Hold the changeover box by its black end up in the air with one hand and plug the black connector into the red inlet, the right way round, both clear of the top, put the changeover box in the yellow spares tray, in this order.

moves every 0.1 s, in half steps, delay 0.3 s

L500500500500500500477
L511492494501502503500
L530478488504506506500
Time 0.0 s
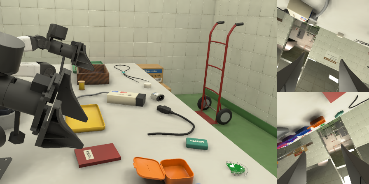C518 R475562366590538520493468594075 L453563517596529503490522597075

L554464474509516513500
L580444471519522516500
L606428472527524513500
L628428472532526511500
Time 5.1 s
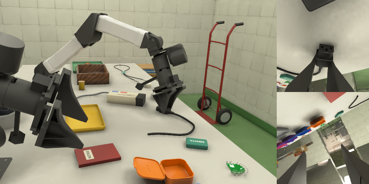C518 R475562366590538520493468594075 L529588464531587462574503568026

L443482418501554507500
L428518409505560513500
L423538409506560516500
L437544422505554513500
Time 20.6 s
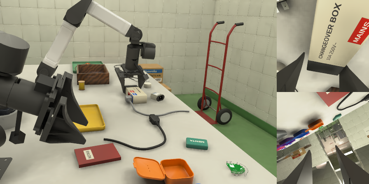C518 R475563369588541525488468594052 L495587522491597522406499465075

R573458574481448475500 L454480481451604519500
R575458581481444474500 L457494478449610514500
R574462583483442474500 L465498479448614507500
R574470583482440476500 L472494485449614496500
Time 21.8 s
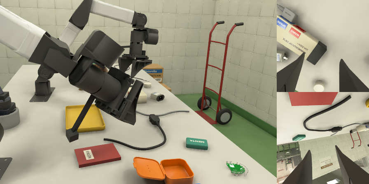C518 R495567401552554566427488568052 L488570521497598481437513577075

R527518574481438502500 L514492507470606428500
R525522574481438502500 L523488508471602420500
R523526573480438504500 L525486507473600417500
R518530570480438504500 L526484506477596412500
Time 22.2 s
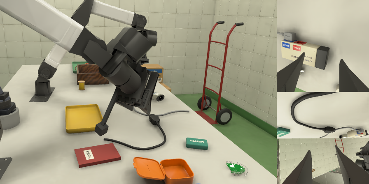C518 R505567414536558573411497546052 L487571521501593463488537592075

R514534569480440506500 L531484505481594409500
R512536565479440508500 L531486504484590406500
R511540561478440510500 L536488504486588403500
R509544553476442509500 L537490502489582402500
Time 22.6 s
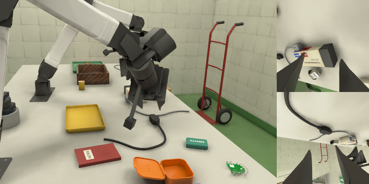C518 R513568425518564575402502522052 L488572523510585449538544581075

R504550539474448508500 L537490502492574404500
R493554523473454510500 L538490500493564411500
R484556510475460510500 L535492501497552421500
R480550500478470510500 L533490500499538436500
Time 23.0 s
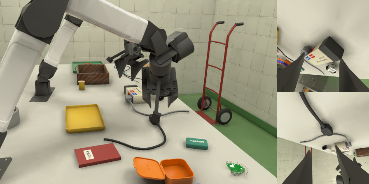C518 R519571434503569572400505500052 L490573523516577439573532560075

L527488499501526452500
hold
R486520491
hold
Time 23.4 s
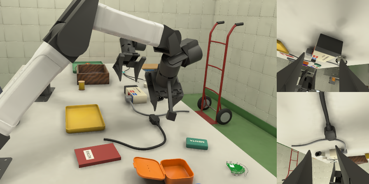C518 R521576439491575566402504482052 L492576523522569431592509539075

hold
R481530511498498508500 L514478484500500487500
R469544523502500514500 L518484466498500490500
R461560531502500519500 L517512459496500494500
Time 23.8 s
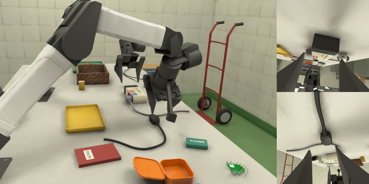C518 R520577438486577563402501478052 L494576523524567430595500532075

R459572536504502520500 L514542460496500500500
R470570532 L511558468
R483568527 L510560483
R492560518 L511554492
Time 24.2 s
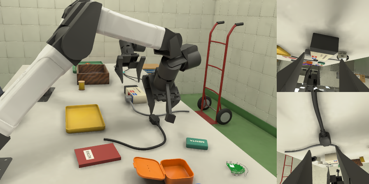C518 R517580439483577562403497478052 L495577520524567430595499531075

R498550514 L510546493
R498540514 L508538493
hold
hold
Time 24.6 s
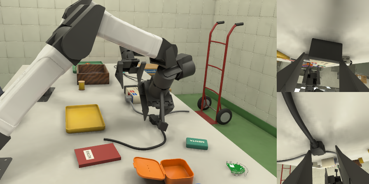C518 R514586441481575563403494478052 L496583518524567430595498531075

R493530510501500507500
hold
hold
R505520518505500504500 L491520491497500512500
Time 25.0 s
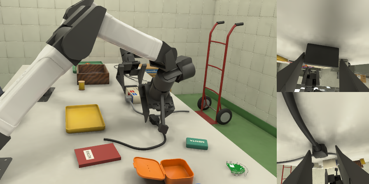C518 R515587442482575564402495479052 L497584518526567430595497531075

R518508524507502499500 L487520494499500517500
R521504525 L487520494500500518500
R519504525508502497500
L493510497
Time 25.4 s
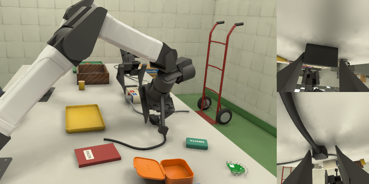C518 R514588442482575564402494479052 L497585519526567430595497531075

hold
L497508501
R506508516504500500460 L497508501503500508460
R506508516504500500460 L497508501503500508460
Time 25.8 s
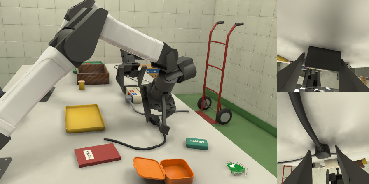C518 R516588443483574565402496479052 L496586518523567430595501531075

R506508516504500502460 L499508502503500508460
R506508516504500502472 L497508501501500507490
R505502513504500500500 L500502500502498505490
R500470504503498495500 L511468501496492494490
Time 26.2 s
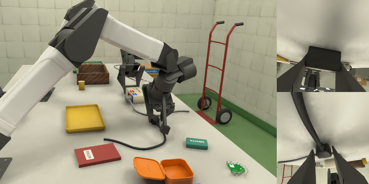C518 R516588443483574565402496479028 L495586518523568430595501531059

R494434495501496489500 L521428499493482481500
R493406492501496485500 L520384485490472475500
R491380491500498482500 L515342463490462469500
R490358493500500480500 L505320443493452468500
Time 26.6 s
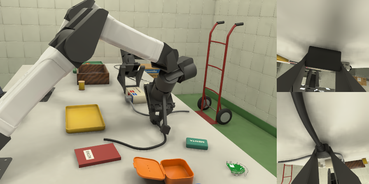C518 R517587443484574565402497479027 L495586518523567430595501532059

R490352493500504480500 L494322424494444471500
R486356493502506481500 L480350407493442477500
R478364485501506483500 L471384402492438485500
R467378476498506486500 L468408408489432486500
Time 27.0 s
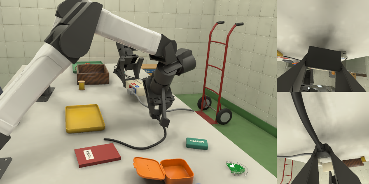C518 R516580442486575565402500479027 L495573517536566435590494544059

R457390469496506489500 L472418414490428484500
R451394464496506489500 L476420418488424479500
R443398458496508489500 L483416423486422474500
R432406453496508489500 L487416430483422470500
